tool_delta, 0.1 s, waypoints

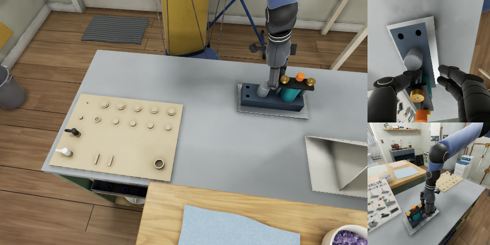R 315 602 506, 27 96 -4, 37 -7 93, 37, tips 0 -28 175, 15 31 178, -15 32 178. Base. Camera 704, -2 88 48, 100 2 0

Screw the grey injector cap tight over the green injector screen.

R526470493500500500510t500491502i500500500m500500500 B500500500
